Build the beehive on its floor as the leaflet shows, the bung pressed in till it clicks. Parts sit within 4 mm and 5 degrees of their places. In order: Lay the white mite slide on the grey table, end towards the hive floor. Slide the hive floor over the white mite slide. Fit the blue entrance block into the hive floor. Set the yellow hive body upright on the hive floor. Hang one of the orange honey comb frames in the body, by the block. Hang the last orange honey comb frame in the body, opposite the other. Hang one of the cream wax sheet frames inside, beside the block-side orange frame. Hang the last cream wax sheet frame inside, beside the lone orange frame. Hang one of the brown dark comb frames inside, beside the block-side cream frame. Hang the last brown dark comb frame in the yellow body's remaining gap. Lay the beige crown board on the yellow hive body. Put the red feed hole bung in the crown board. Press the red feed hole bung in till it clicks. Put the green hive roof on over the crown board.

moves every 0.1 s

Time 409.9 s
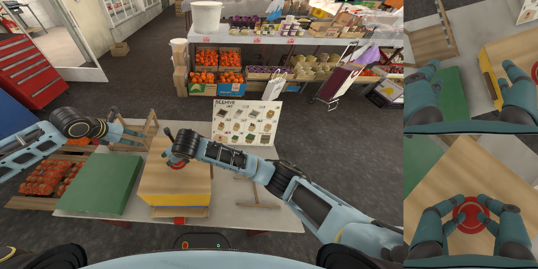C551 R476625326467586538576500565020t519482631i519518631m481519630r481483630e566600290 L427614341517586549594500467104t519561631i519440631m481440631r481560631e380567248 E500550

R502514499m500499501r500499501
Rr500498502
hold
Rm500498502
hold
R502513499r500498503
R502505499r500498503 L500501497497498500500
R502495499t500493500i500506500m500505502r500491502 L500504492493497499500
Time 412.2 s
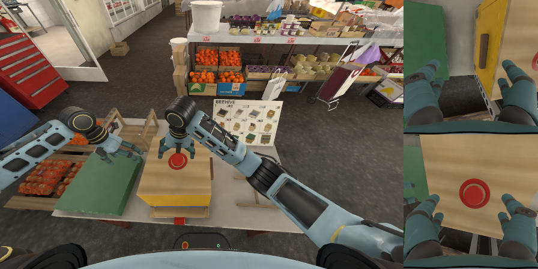C551 R480615322480598505598520509104t519440631i519560632m481560631r481439631e552597289 L426625321520598500598480500104t519561631i519440631m481440631r481560631e383573251 E500550

R503499496491510500500
hold
R502500498497503500500
hold
hold
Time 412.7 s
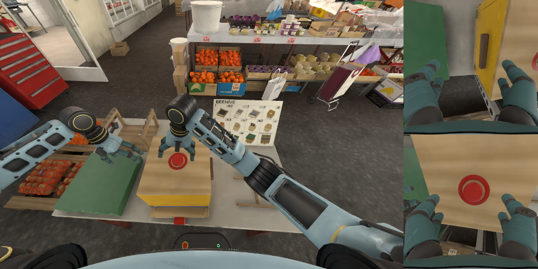C551 R481615321480598500598520501104t519440631i519560632m481560631r481439631e551597289 L426625321520598500598480500104t519561631i519440631m481440631r481560631e383573251 E500550

hold
R501499499 B500502500
B499508499
B499516498
B498524497
B497532497
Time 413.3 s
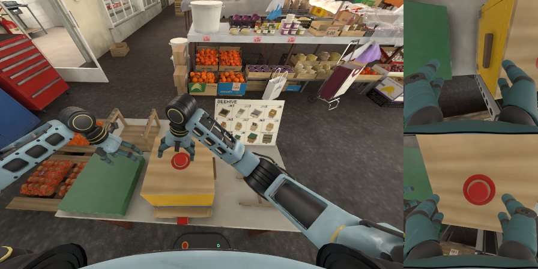C551 R480615321480598500598520501104t519440631i519560632m481560631r481439631e548597289 L425625321519598500598481500104t519561631i519440631m481440631r481560631e380573251 E500550

B497539496
B497545495
B496549494
B495553494
B495556494
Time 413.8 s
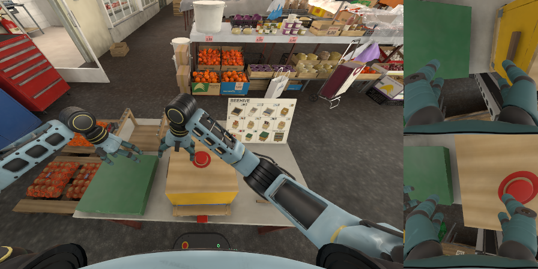C551 R480615321480598500598520501104t519440631i519560632m481560631r481439631e550597289 L425625321520598500598480500104t519561631i519440631m481440631r481560631e382573251 E500550

B495558494
B496559493
B496558493
B496556494
B495552495
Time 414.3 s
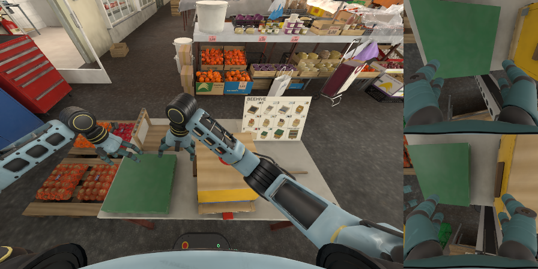C551 R481615321480598500598520501104t519440631i519560632m481560631r481439631e551597289 L426625321520598500598480500104t519561631i519440631m481440631r481560631e383573252 E500550

B496548495
B496543495
B497537495
B498530496
B498522498
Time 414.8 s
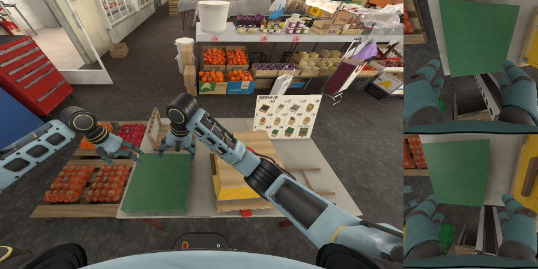C551 R481615321480598500598520501104t519440631i519560632m481560631r481439631e552597289 L426625321520598500598480500104t519561631i519440631m481440631r481560631e384573252 E500550

B499514499
B499506499
hold
hold
L501499499
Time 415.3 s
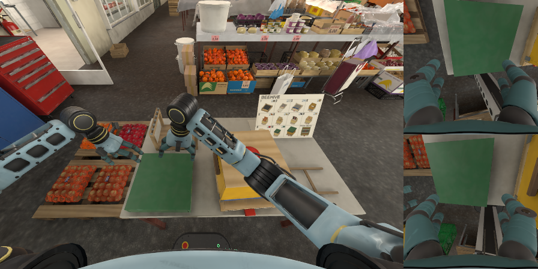C551 R481615321480598500598520501104t519440631i519560632m481560631r481439631e551597289 L426625321520598500598480500104t519561631i519440631m481440631r481560631e383573252 E500550

hold
hold
hold
hold
hold
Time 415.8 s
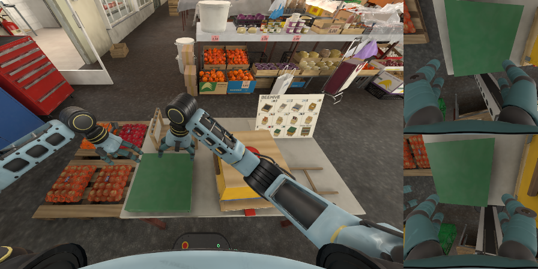C551 R481615321480598500598520501104t519440631i519560632m481560631r481439631e551597289 L426625321520598500598480500104t519561631i519440631m481440631r481560631e383573252 E500550

R502510499 L501507499
R501523499 L500517499
R500541500 L500531499
R500555500 L501542500
R501565500 L501552500
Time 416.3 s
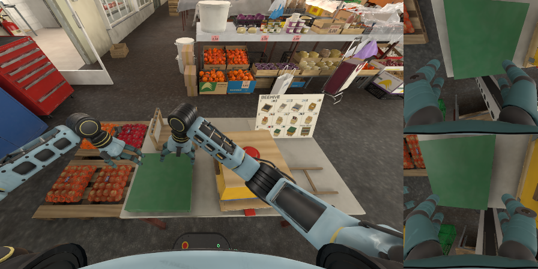C551 R480626322480598499598520500104t519440631i519560632m481560631r481439631e553601286 L426633321520598499598480500104t519561631i519440631m481440631r481560631e384576252 E500550

R501570500 L501556500
R502571500e507515485 L500557499
R501569499e505512487 L500553499
R502558499 L500544499
R502545499 L501533499
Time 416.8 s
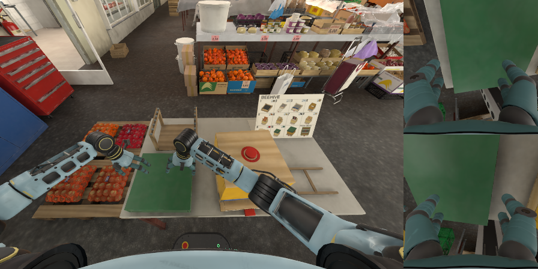C551 R480653322481598499598519500104t519440631i519560632m481560631r481439631e555607280 L425655322520598499598480500104t519561631i519440631m481440631r481560631e387584252 E500550

R502528499 L501520499
hold
L501503499
hold
hold
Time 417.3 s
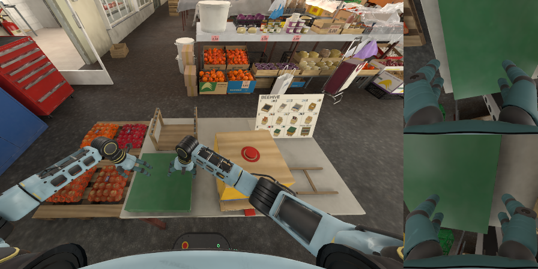C551 R480660322480598500598520501104t519440631i519560632m481560631r481439631e555608279 L425660322520598500598480500104t519561631i519440631m481440631r481560631e388586252 E500550

hold
hold
hold
L501498500
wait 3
R500507500 L502507499
R500516501 L502516500
R500524501 L502524500
